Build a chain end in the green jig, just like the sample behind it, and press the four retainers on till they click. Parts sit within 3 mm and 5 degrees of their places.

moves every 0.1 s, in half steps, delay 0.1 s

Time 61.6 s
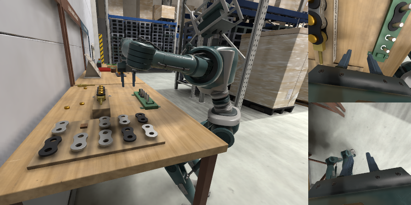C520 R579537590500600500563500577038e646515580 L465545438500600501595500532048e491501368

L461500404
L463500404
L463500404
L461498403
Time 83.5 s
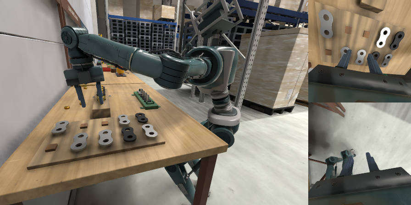C520 R579537590500600500563500577038e646515580 L448545361511599505594488533048e513510345

L482552425
L487568452
L491566476
L496550489499498502500
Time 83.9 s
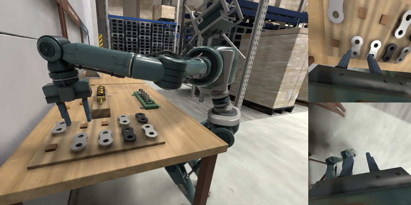C520 R579537590500600500563500577038e646515580 L444555344511599504594488532048e512511346

L499530497
L500514500499500502500
hold
hold
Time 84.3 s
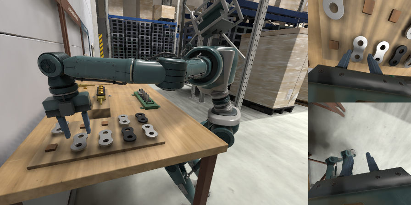C520 R579537590500600500563500577038e646515580 L444563343510599504594489533048e513511345

hold
hold
L499514502
L497528501
L497532501
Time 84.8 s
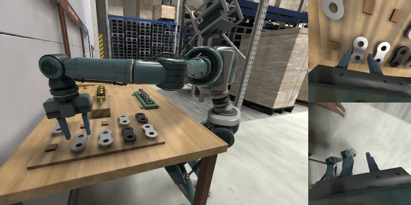C520 R579537590500600500563500577038e646515580 L443566343510599504594489533048e513512346

L499526502
L500516500
L500504500
hold
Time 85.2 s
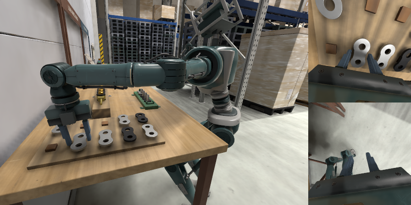C520 R579537590500600500563500577038e646515580 L443569343510599504594489533048e513512346

L500500500500500500460
L500500500500500500460
L500500500500500500460
L500500500500500500465
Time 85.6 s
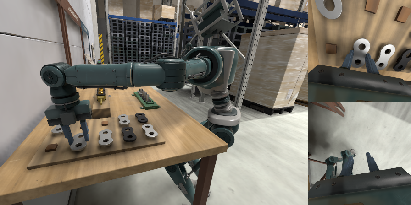C520 R579537590500600500563500577038e646515580 L443569343510599504594489533035e513512346

hold
hold
L500480500
L501458503
L501434512
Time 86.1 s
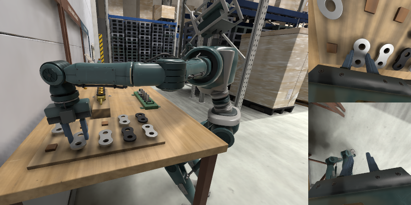C520 R579537590500600500563500577038e646515580 L443565343510599504594489533034e513511346

L505420527
L511424552
L516440574
L520462589
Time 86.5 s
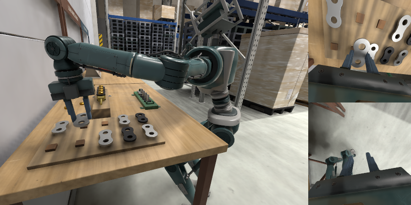C520 R579537590500600500563500577038e646515580 L445551352509599503594490533034e513510345

L523482599501502498500
L524492604
L524496604
L523496603
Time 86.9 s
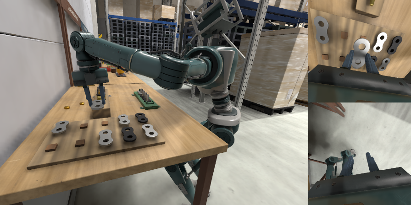C520 R579537590500600500563500577038e646515580 L451547376510600503594490532034e512510346

L522496605
L522496605
L524496604
Re499500502 L523496603e462496531
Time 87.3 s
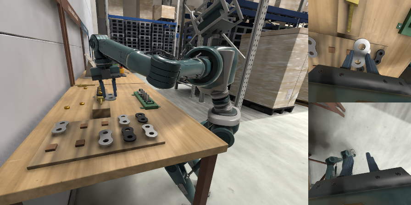C520 R579537590500600500563500577038e646515580 L455546396509599503594490532034e508511349

L523496603501500498500e456494537
L523494603e454498542
L523496603e453498549
L523496603500500500500
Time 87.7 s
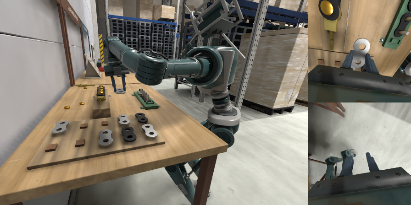C520 R579537590500600500563500577038e646515580 L461546422510599503594489532034e496510360

L523494601
L523494601
L523494603
L521494602
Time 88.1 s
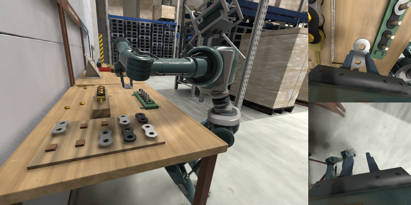C520 R579537590500600500563500577038e646515580 L466545441510599503594490532034e488510371

L521496602e464488582
Re502496501 L523496601
L523494601
L521494602
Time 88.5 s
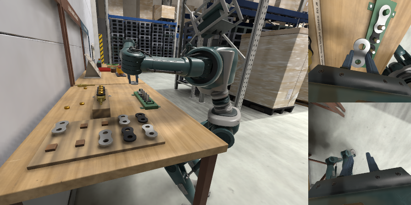C520 R579537590500600500563500577038e646515580 L472544467510599504594489532034e479507394

L521498602500502500500
L523504601
L522514596
L515538571
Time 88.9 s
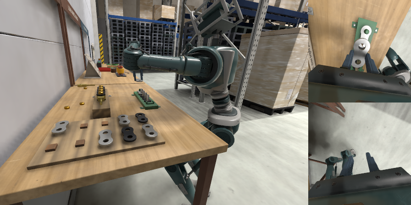C520 R579537590500600500563500577038e646515580 L477545489510599503594489531034e477506415

L510556544
L503554521
L501538507
L500520500
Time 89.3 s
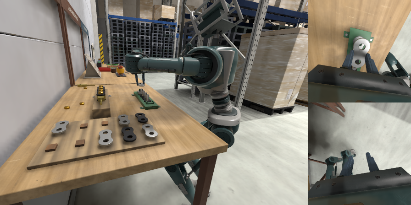C520 R579537590500600500563500577038e646515580 L479555496510599503594489531034e478510420

hold
hold
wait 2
L501504494
L502510490503498499500
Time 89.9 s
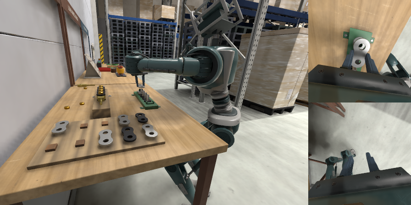C520 R579537590500600500563500577038e646515580 L479557496510599504594489531034e478512419

L502514492
L501514498
L500514500
L500516500
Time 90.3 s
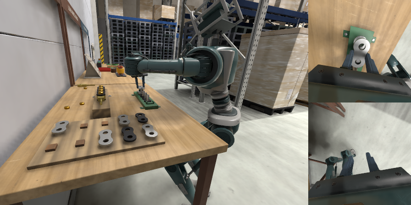C520 R579537590500600500563500577038e646515580 L479560494511599505594488532034e477514417

L500520500
L500524500
L500522500
L498518499
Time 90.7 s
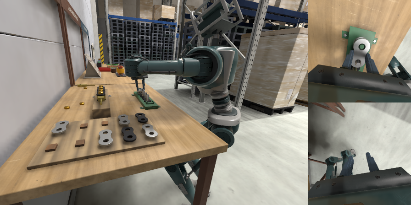C520 R579537590500600500563500577038e646515580 L479565494511599505594488532034e477516417

L498510499
hold
hold
L498504499500500500514
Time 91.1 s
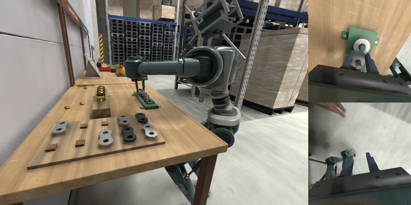C520 R579537590500600500563500577038e646515580 L479566494511599505594488532034e478517417

hold
hold
hold
L502488501
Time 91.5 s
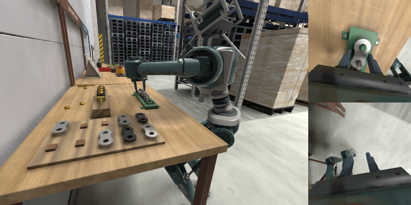C520 R579537590500600500563500577038e646515580 L479567494511599505594488532048e478517417

L502468501
L501444498
L498422495
L488418474
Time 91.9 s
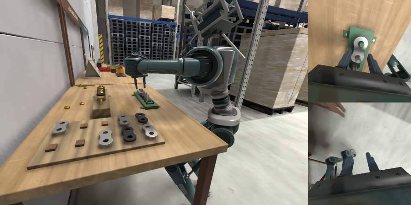C520 R579537590500600500563500577038e646515580 L479555494510599505594488532048e477512417

L474432446499500502500
L463456423
L456480409499500502500
L452496403
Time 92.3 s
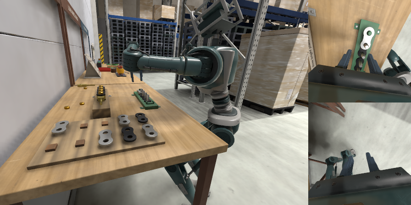C520 R579537590500600500563500577038e646515580 L471545478509599505594490532048e477508404

L453500401497500501500
L452500403498500504500
L452498403
L452498403
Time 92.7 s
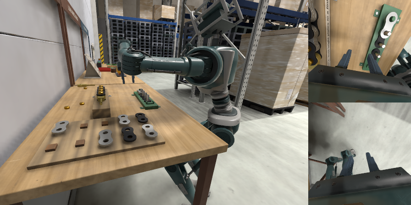C520 R579537590500600500563500577038e646515580 L461545459507600504594492532048e480508391

L452498403497500501500
L452498403497498503500
L452498403498498504500
L452500403498500504500
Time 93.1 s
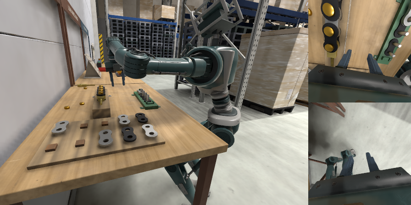C520 R579537590500600500563500577038e646515580 L449544435506600503594494533048e487509374

L452500403
L452498403498500504500
L452498403e523492469
L452498403498500504500
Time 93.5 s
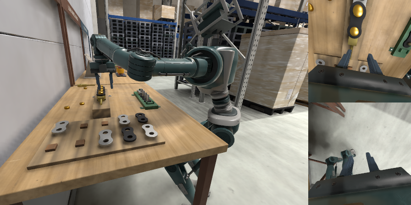C520 R579537590500600500563500577038e646515580 L440544416504600502594495533048e490509367

L452498403
L452498403498500504500
L452498403
L452498403498498504500
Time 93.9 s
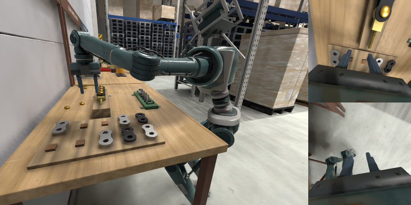C520 R579537590500600500563500577038e646515580 L429544395503600502594497533048e493508363

L452500405497498505500
L453512407
L455532413497500503500
L464554430
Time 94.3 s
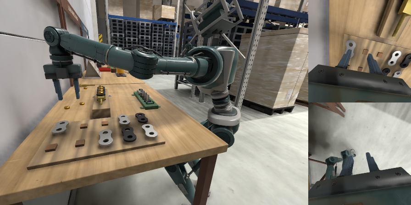C520 R579537590500600500563500577038e646515580 L418547371501600501594499534048e491507367

L475570455
L485568475
L493552490499500502500
L498532499
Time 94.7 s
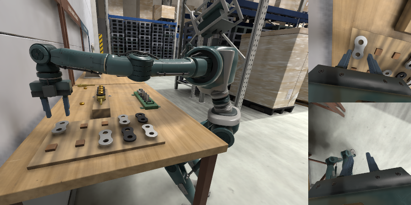C520 R579537590500600500563500577038e646515580 L414560365500600500594500534048e489511370

hold
hold
hold
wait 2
L498518499
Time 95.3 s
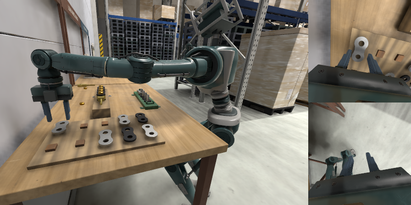C520 R579537590500600500563500577038e646515580 L414562365500600500594500534048e489512369

L498534499500502500500
L500538500
L500530500
L500516500
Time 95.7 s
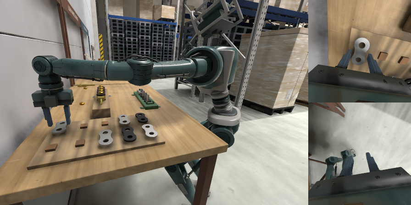C520 R579537590500600500563500577038e646515580 L414568364500600500595500533048e489515370

hold
hold
L500500500500500500460
L500500500500500500460
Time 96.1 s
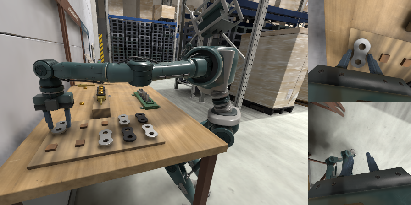C520 R579537590500600500563500577038e646515580 L414570364500600500595500533048e489515370

L500500500500500500460
L500500500500500500464
hold
hold
L500480500
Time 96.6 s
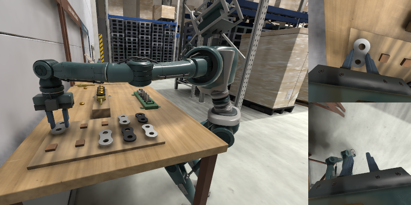C520 R579537590500600500563500577038e646515580 L414570364500600500595500533034e489515370

L501456503
L506432511
L512420526
L523426546
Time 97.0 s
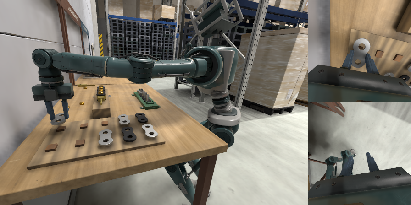C520 R579537590500600500563500577038e646515580 L415559366500600500594500533034e489512369

L534440569
L542462586
L545482594
L546494596e509496491
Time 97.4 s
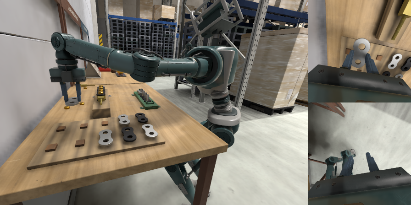C520 R579537590500600500563500577038e646515580 L424548384499600499594501533034e494510363

L547498599501500498500
L547496599
L547496599
L545496598
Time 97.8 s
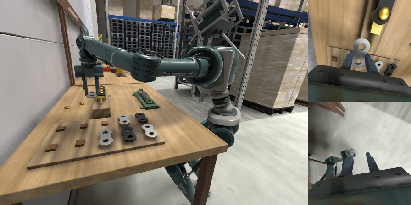C520 R579537590500600500563500577038e646515580 L433547403499600499594501533034e494509362

L546496596
L546496596
L546496596
L546496596
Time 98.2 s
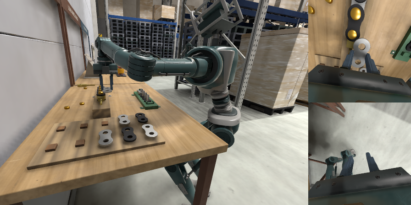C520 R579537590500600500563500577038e646515580 L443546424499600500594501533034e490510367

L546496596
L546496596e470494555
Re500502500 L547496594e473490558
L545494594e474492561
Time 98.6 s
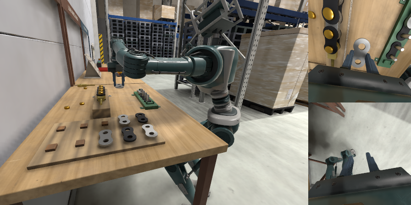C520 R579537590500600500563500577038e646514580 L455545448499600500594501533034e483509381

Re497504501 L544494595e475494572
L546494596e477490578
L547496594
L546494596e486480582
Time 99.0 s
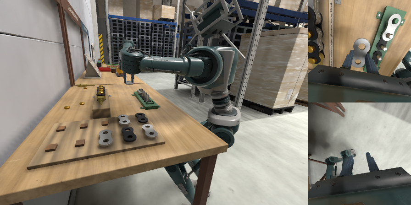C520 R579537590500600500563500577038e646515580 L465544469499600500594501533034e478507398

L544496595e492474584
L543502593500500500500e497478582
L541514587
L532536568
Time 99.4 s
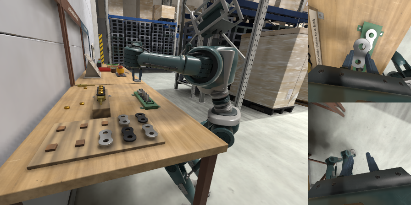C520 R579537590500600500563500577038e646515580 L475545490499600500594501533034e478503416

L521556545
L509554519
L502538505
L500520500
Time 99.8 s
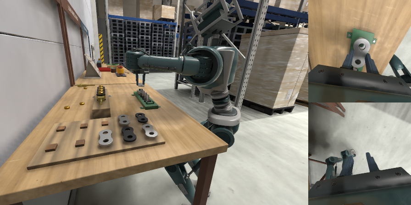C520 R579537590500600500563500577038e646515580 L478555496499600500594501533034e478507421

hold
hold
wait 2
L504502495501502498500
L507508490503504499500
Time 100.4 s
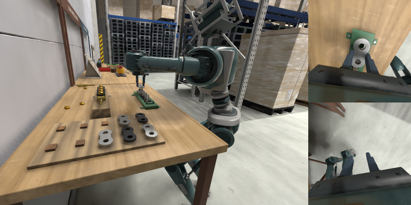C520 R579537590500600500563500577038e646515580 L478557495500600500595500532034e478509421

L504514491
L502516496
L500518500
L500520500
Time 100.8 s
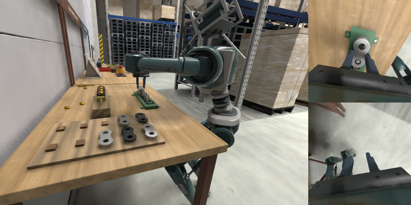C520 R579537590500600500563500577038e646515580 L479561494500600501595500531034e478510419

L500520500
L500518500
L500510500
hold
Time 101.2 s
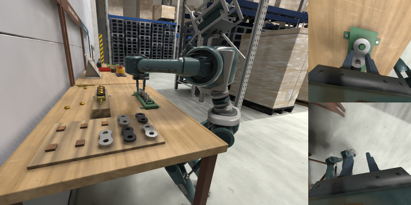C520 R579537590500600500563500577038e646515580 L479565494500600501595500531034e477513419

hold
L500502500500500500514
hold
hold
hold
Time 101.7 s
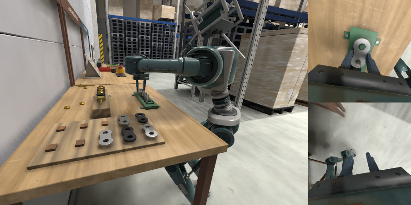C520 R579537590500600500563500577038e646515580 L479565494500600501595500531047e477513419

L500490500
L500472500
L501450494
L499432482
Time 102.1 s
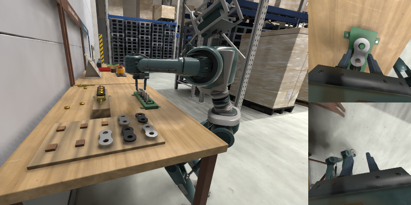C520 R579537590500600500563500577038e646515580 L479562494500600501595500531048e477512419

L497438459498492499500
L497462430498478499500
L497480411501472498500
L496484399501472498500
